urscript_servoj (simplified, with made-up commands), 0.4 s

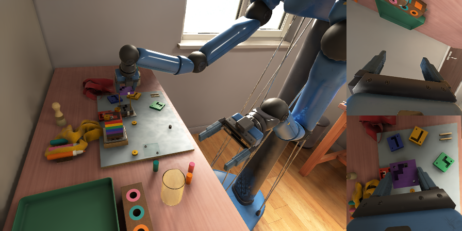R joints -12 49 57 -29 -105 -97, 700 -193 170, 8 -45 -89, -98 -19 0, 67. L joints 17 -15 144 0 -57 8, 488 341 266, 91 28 -31, -33 93 -13, 94. Torso joints 805. Base. Camera 715 651 626, -25 -77 -59, -97 24 9
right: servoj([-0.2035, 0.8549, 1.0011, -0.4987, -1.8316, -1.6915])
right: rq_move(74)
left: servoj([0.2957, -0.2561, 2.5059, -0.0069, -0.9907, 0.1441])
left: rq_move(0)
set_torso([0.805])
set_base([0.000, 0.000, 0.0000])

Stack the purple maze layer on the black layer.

right: servoj([-0.1928, 0.8653, 0.9495, -0.4993, -1.7880, -1.6784])
right: rq_move(101)
left: servoj([0.2946, -0.2558, 2.5057, -0.0086, -0.9910, 0.1447])
